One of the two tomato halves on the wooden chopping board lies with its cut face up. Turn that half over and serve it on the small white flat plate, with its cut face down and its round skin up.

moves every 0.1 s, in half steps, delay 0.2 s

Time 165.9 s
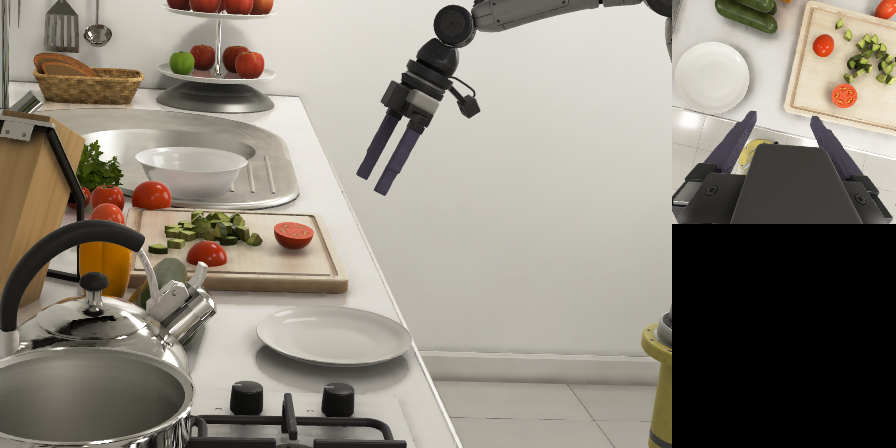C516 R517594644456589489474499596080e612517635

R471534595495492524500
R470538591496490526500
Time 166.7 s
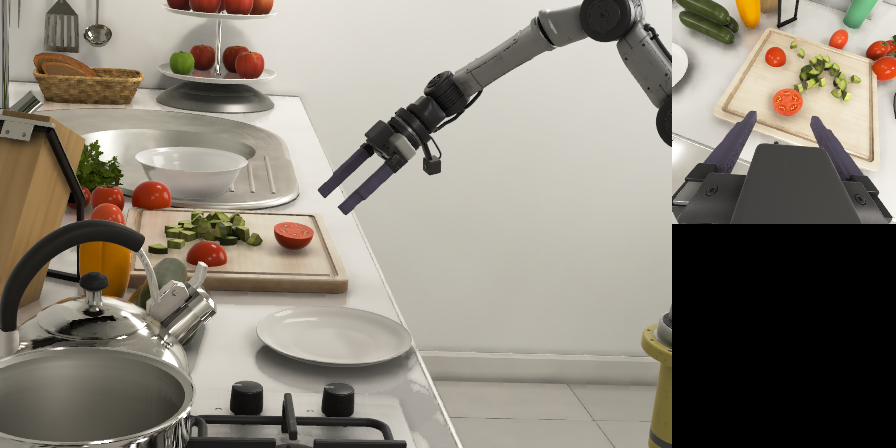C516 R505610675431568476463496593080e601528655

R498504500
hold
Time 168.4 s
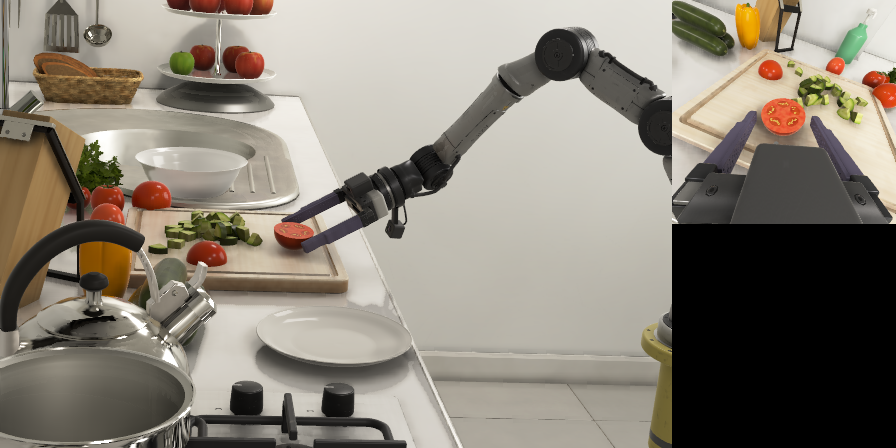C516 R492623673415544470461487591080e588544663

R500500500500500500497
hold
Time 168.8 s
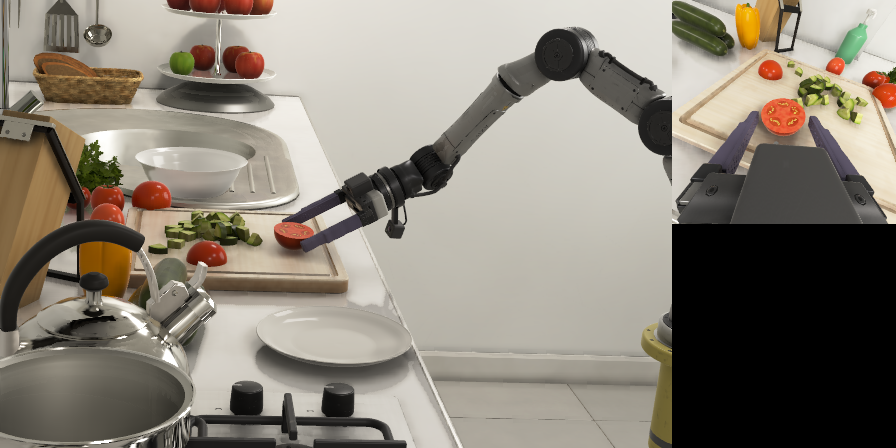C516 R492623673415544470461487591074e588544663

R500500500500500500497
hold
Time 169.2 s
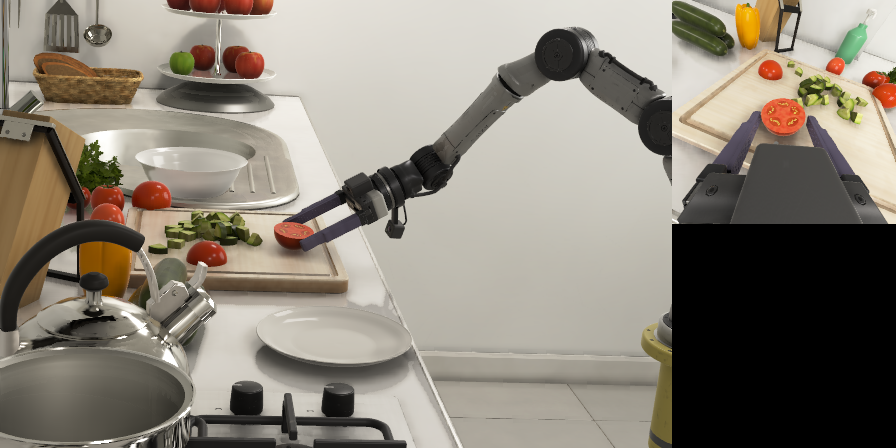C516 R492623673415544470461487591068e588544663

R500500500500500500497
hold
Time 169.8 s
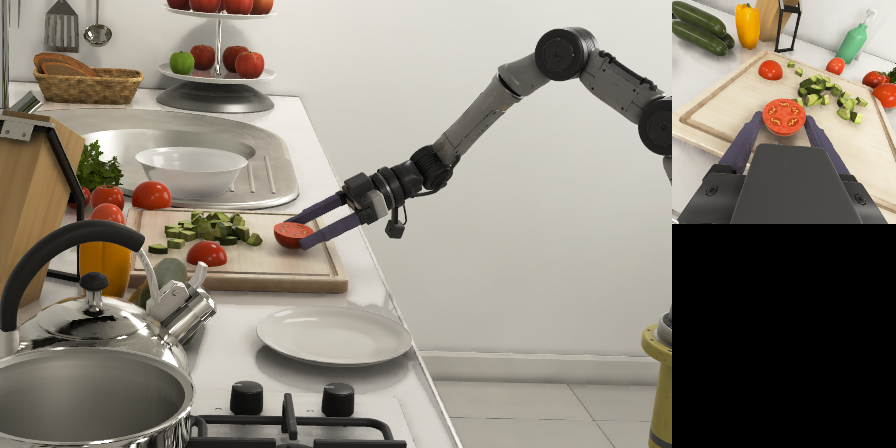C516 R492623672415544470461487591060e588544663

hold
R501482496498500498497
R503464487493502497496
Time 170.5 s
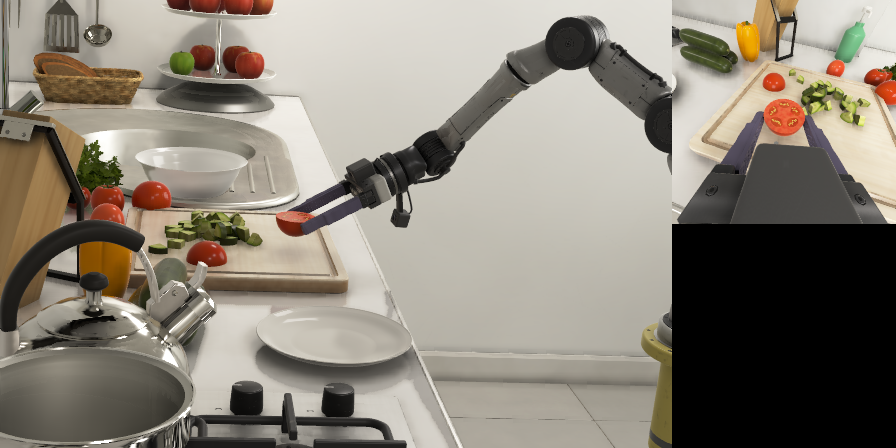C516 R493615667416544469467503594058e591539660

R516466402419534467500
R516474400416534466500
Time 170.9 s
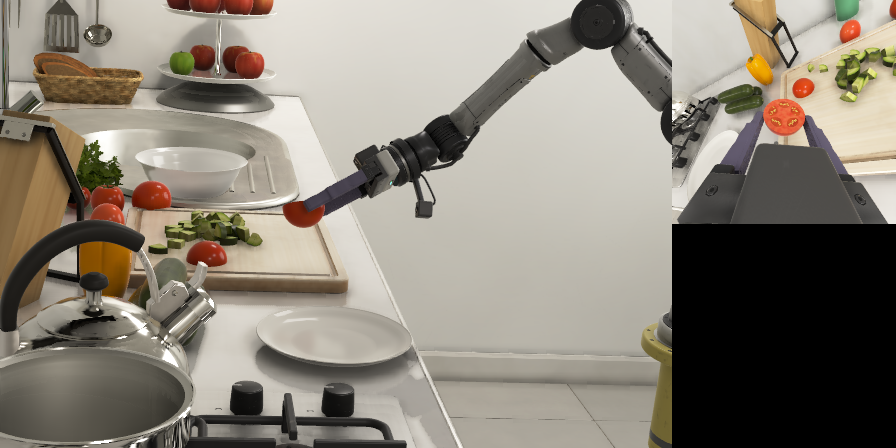C516 R497606644418544464503566575058e597528647

R514488398419532461500
R514492398421534459500
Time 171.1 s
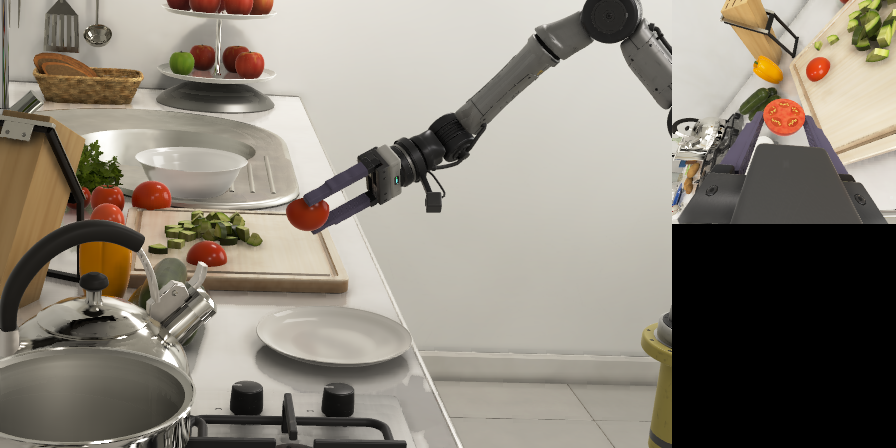C516 R498605636419544462517581556058e598527644

R512496401421534459500
R513500403421534459500
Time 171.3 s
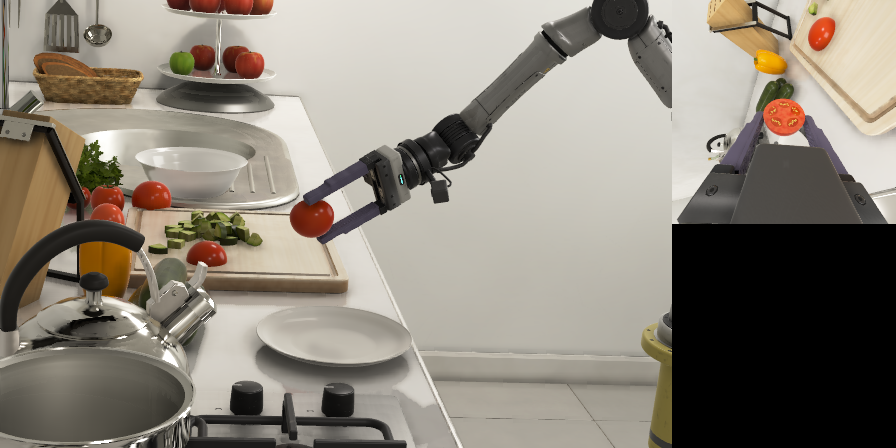C516 R499604625421544458536589527058e599525640

R511508405422534456500
R510514409424534454500
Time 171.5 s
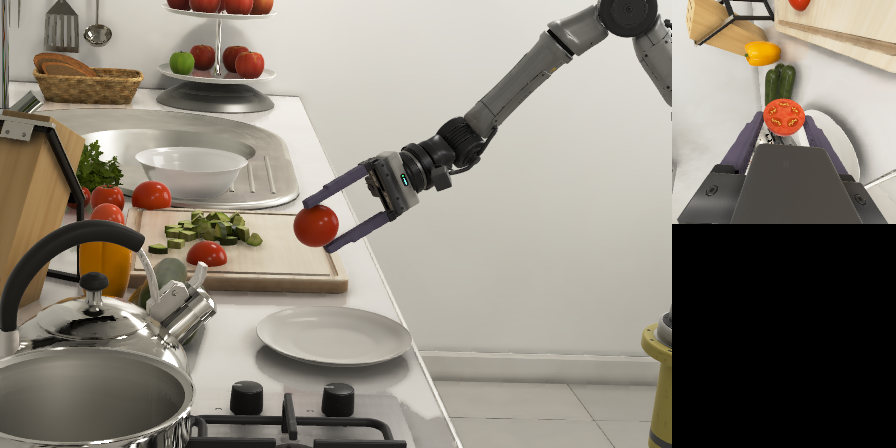C516 R501603614422544456551586495058e600524635

R510524411423534452500
R509530416426534453500
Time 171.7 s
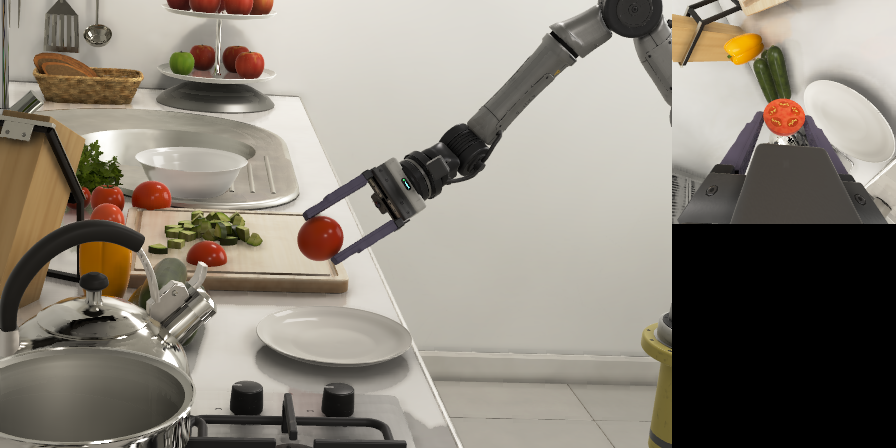C516 R502604603423544453562570464058e600523631

R508542426432532456500
R507550441442528460500
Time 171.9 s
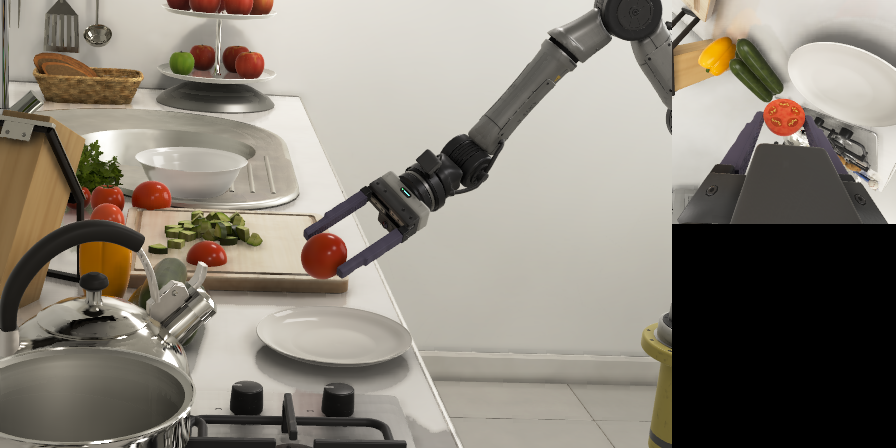C516 R503607594425544450566544439058e599524627

R505552460461518474500
R501544479481510488500
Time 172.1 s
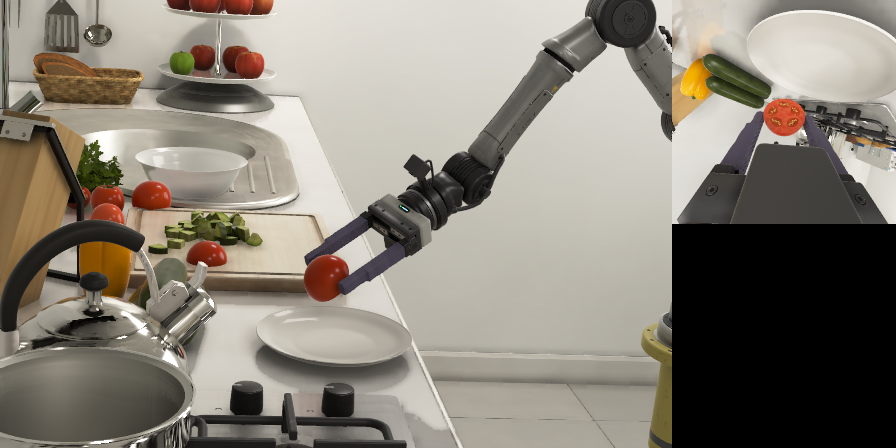C516 R504614585427544448562510422058e593528622

R500530492493504495500
R501516496
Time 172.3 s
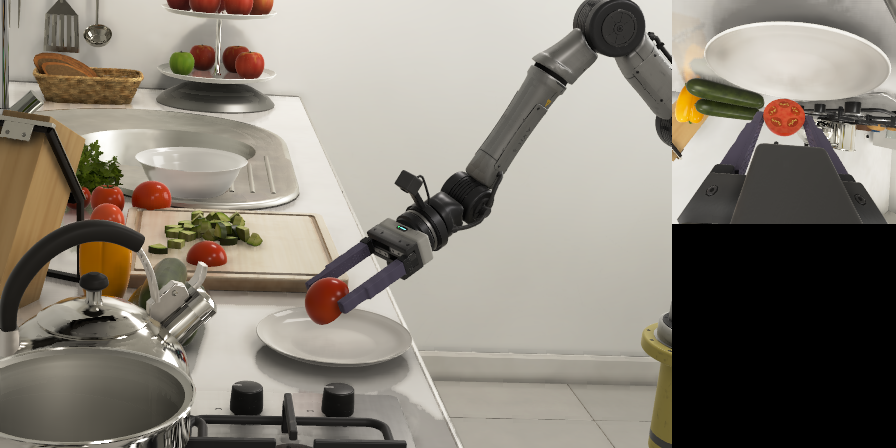C516 R504618582427544448559502419058e591529621

R500506500
hold
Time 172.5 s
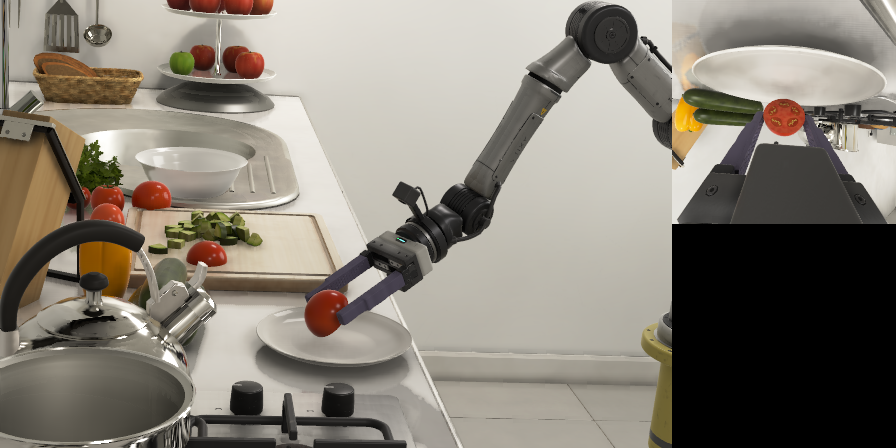C516 R504621582427544448558500419058e589532620

hold
hold
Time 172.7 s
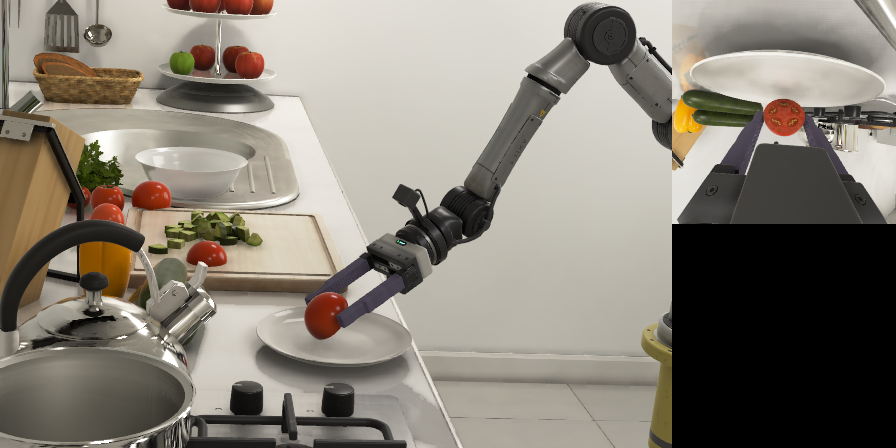C516 R504621582427544448558500419058e588532620

R498510498
R498520498
R504520501
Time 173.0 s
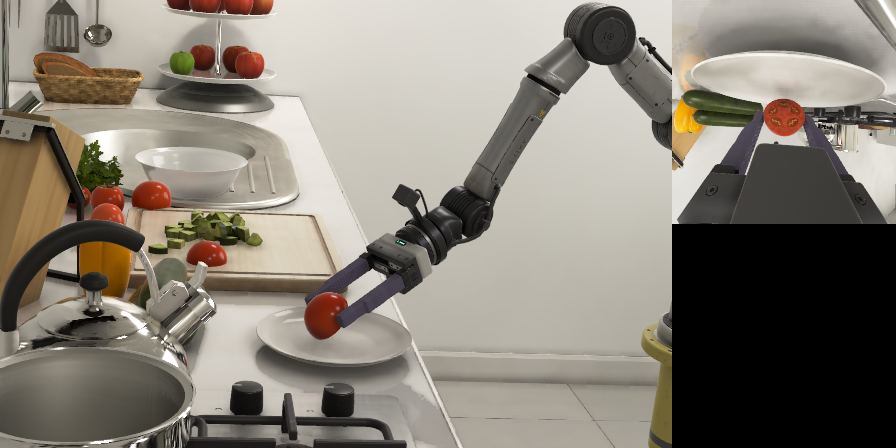C516 R504622582427544448558500419058e588532620

R510514506
R510514508
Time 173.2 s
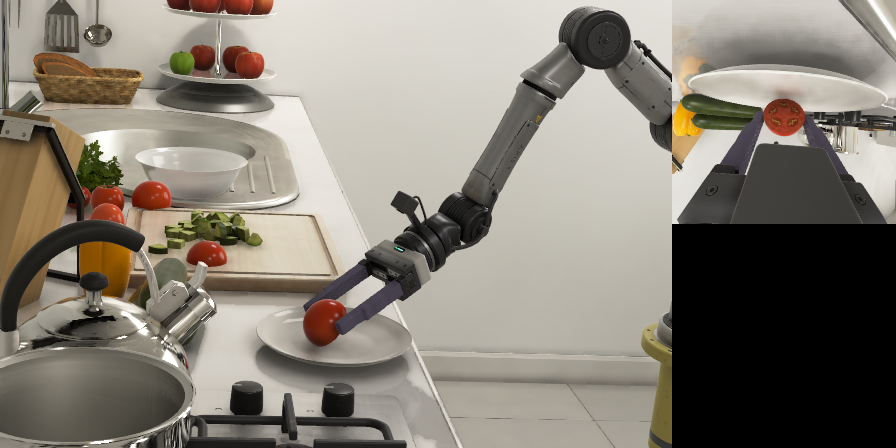C516 R504624582427544448558500419058e587533620

R508516506
R507518505
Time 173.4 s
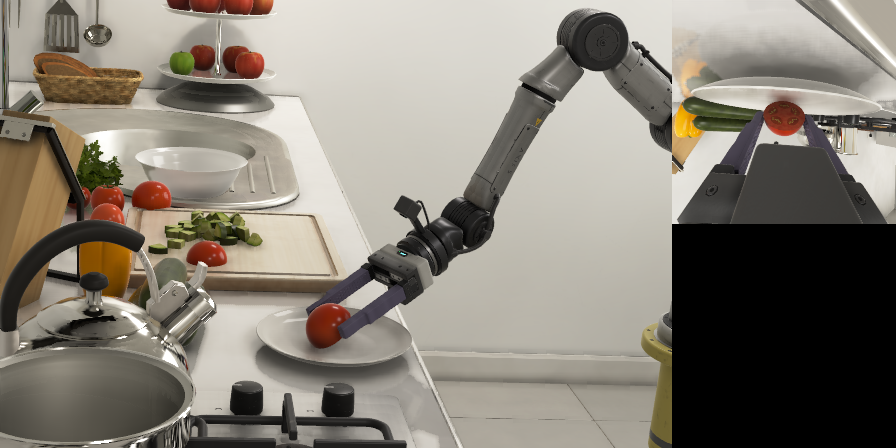C516 R505625582427544448558500419059e586534620

R505516503
R502512502
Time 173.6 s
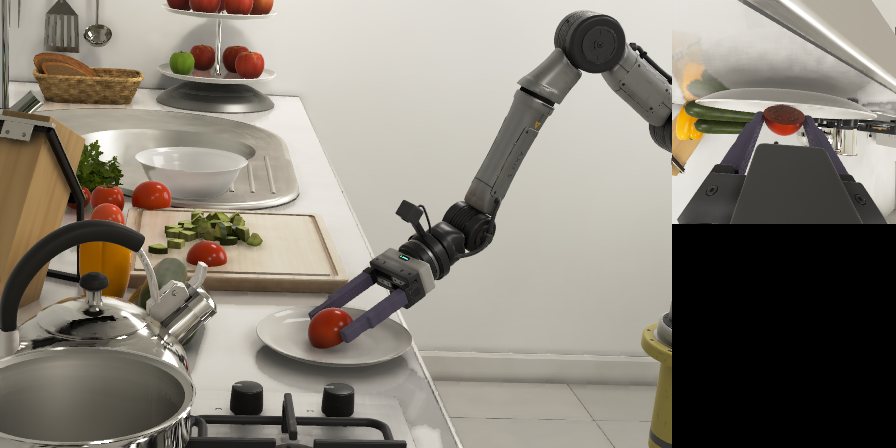C516 R506627583427544448558500419058e586535620

R500508500
R500504500
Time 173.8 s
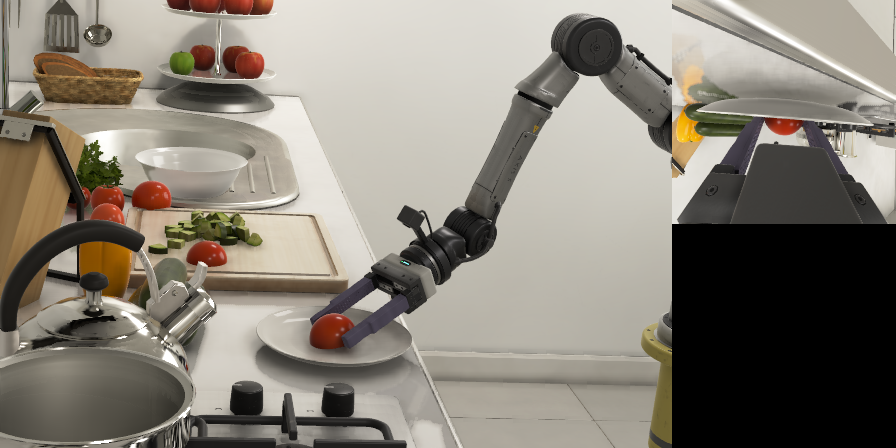C516 R507629583427544448558500419058e585536620

hold
hold
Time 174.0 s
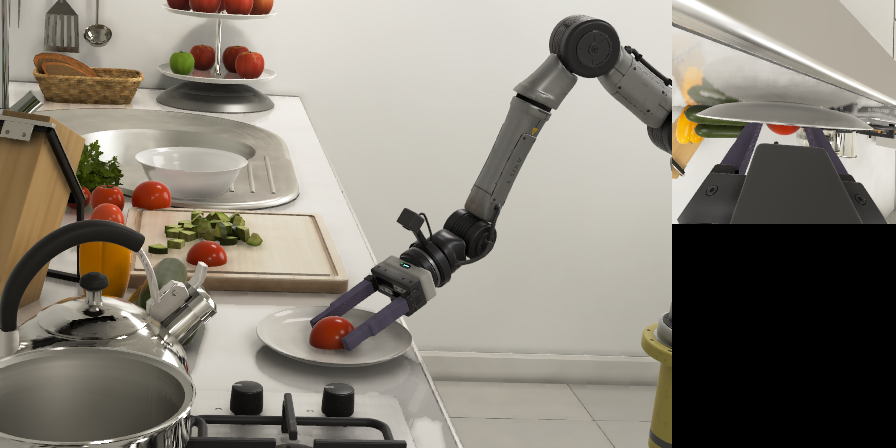C516 R507629583427544448558500419058e584536620

R500500500500500500522
hold
hold
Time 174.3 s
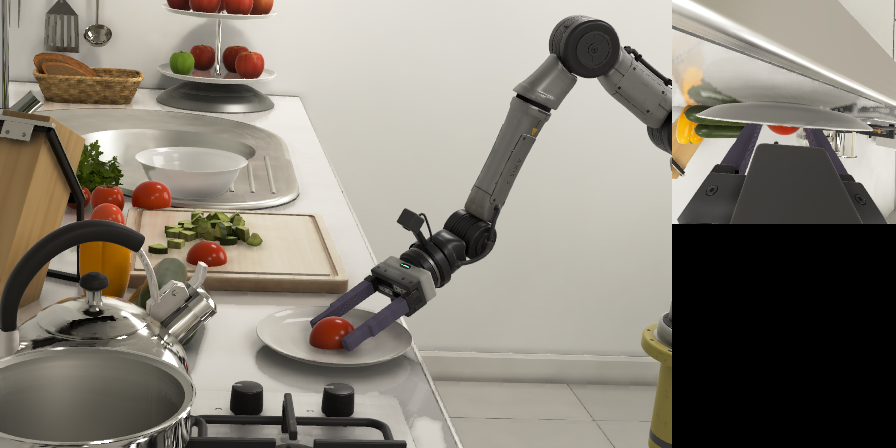C516 R507629583427544448558500419058e584536620

hold
hold
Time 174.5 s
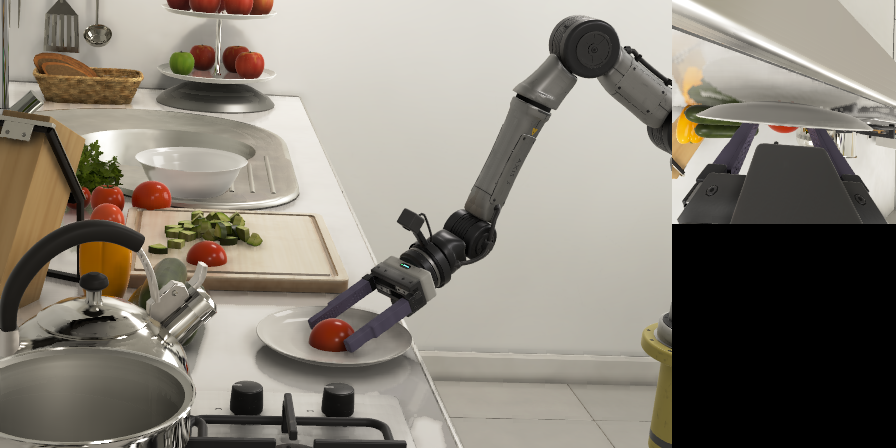C516 R507629583427544448558500419075e584536620

R500498500
R505492503
R510484506
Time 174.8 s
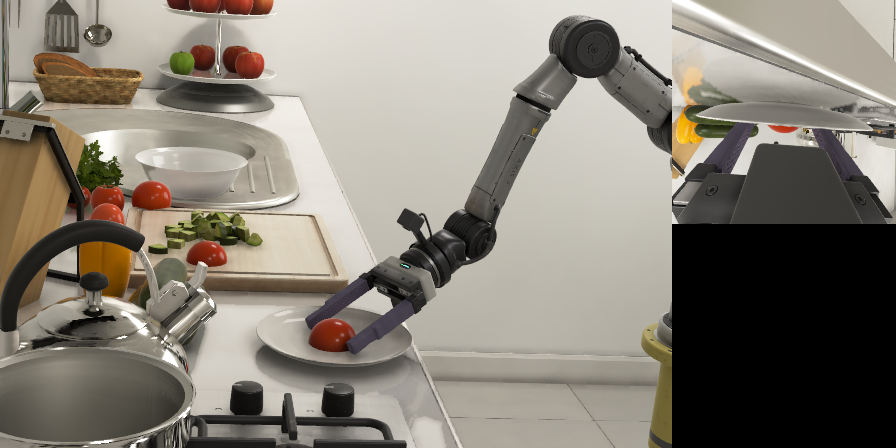C516 R507629583427544448558500419080e584536620

R517468512
R525446519
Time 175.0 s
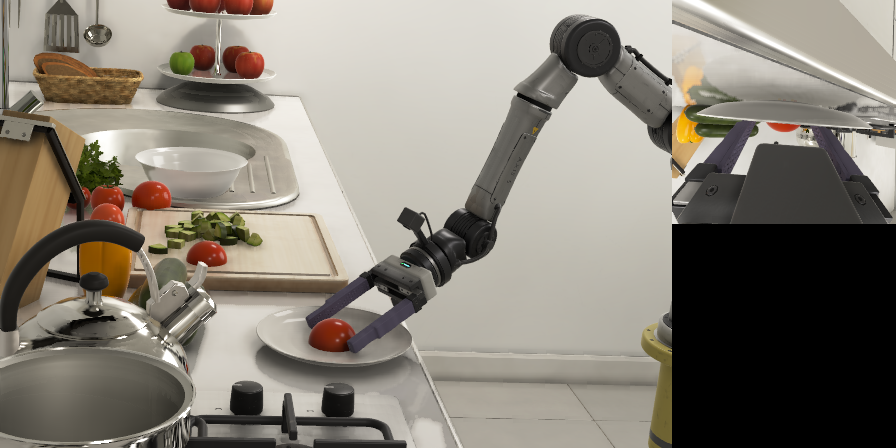C516 R507628584427544448558500419080e586535621

R532426523
R534412525
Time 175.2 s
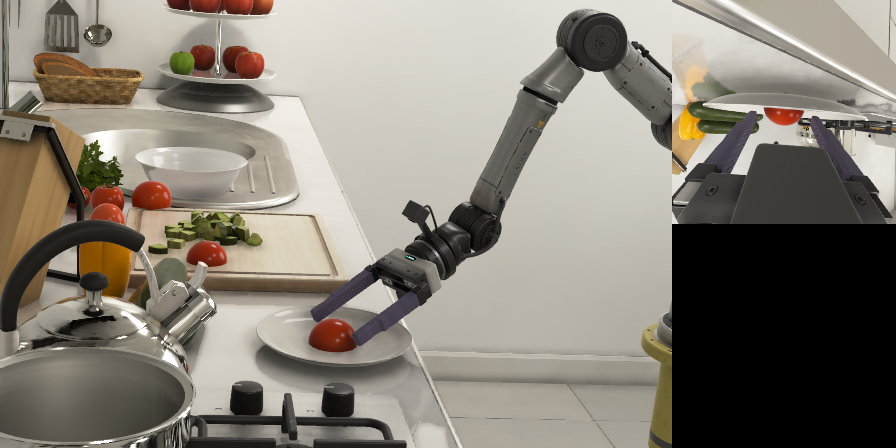C516 R509625585427544448558500419080e588533621

R532418521
R524434517
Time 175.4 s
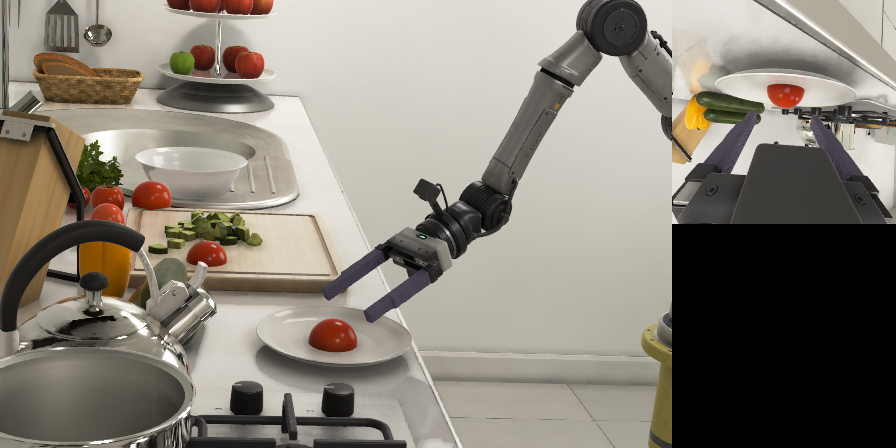C516 R512617587427543448558500419080e595527623

R515456511
hold
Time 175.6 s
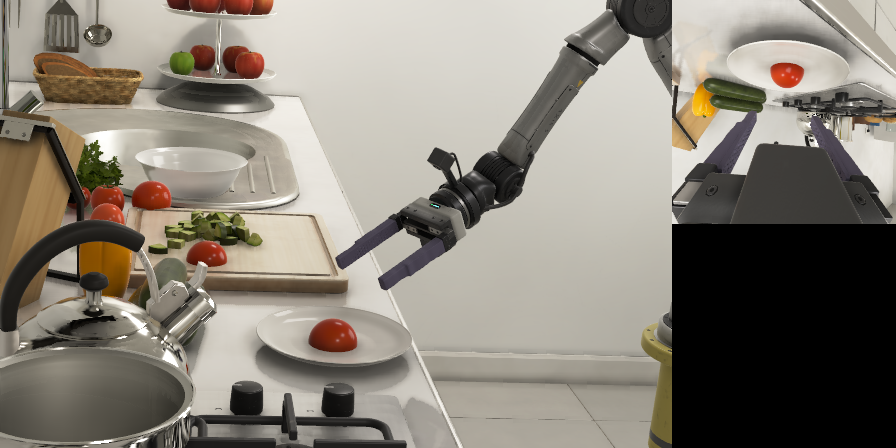C516 R517606590427544448558500419080e608520626

R500496500
R500500500
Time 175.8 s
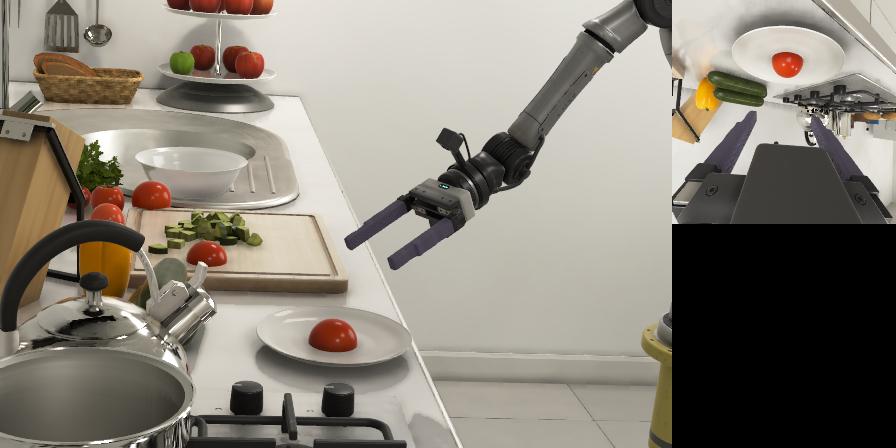C516 R518603591427544448558500419080e610519626

hold
hold
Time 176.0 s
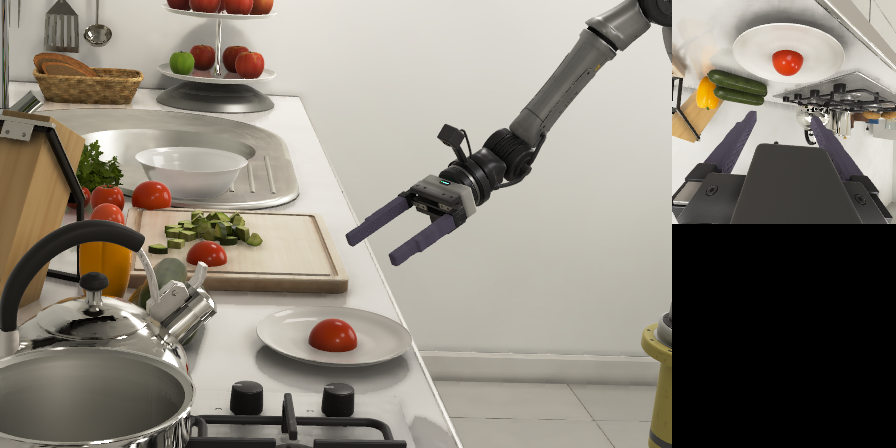C516 R518602592427544448558500419080e610519626

hold
hold
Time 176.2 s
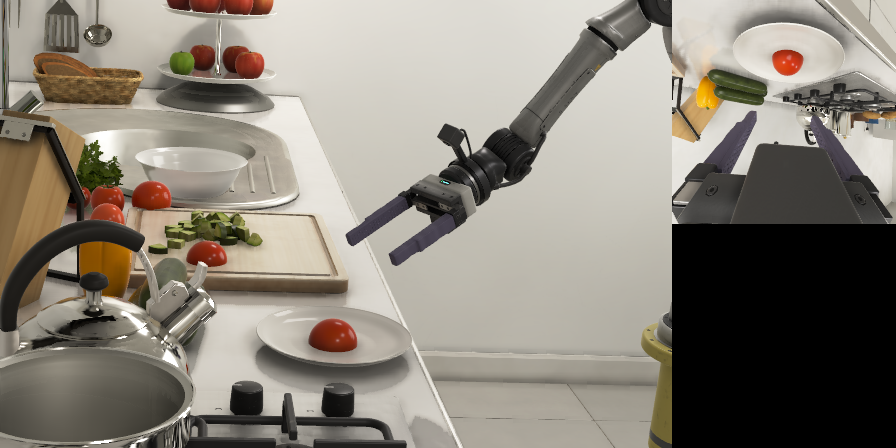C516 R518602592427544448558500419080e610519626

hold
hold
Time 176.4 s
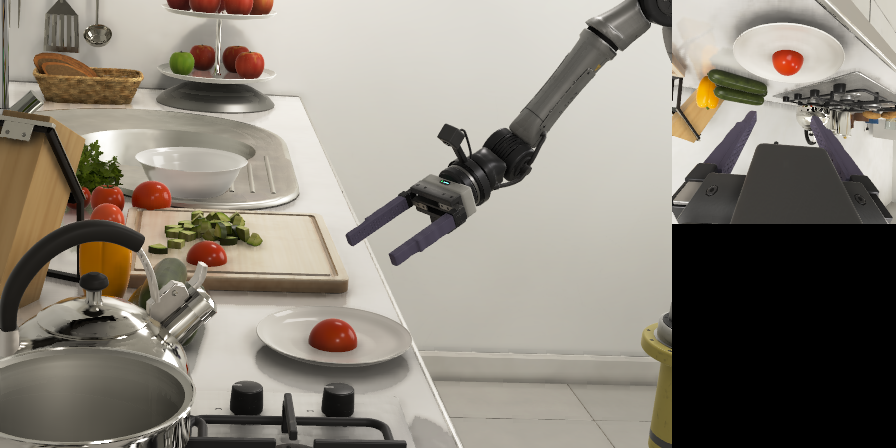C516 R518602592427544448558500419080e610519626

hold
hold
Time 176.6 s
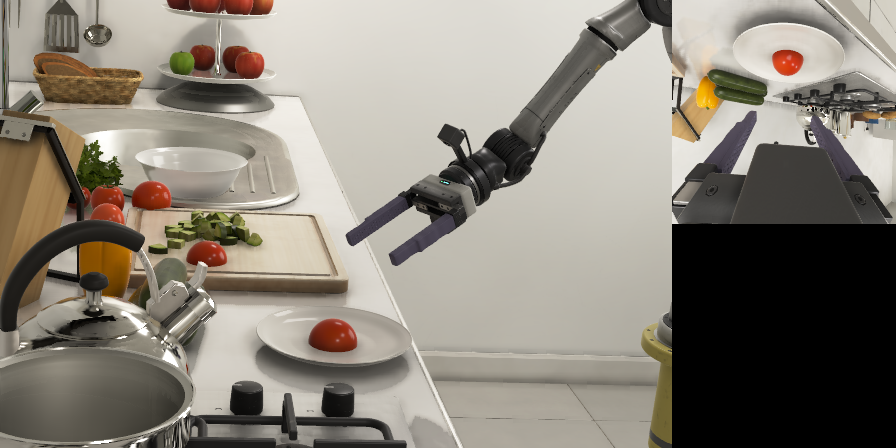C516 R518602592427544448558500419080e610519626

done
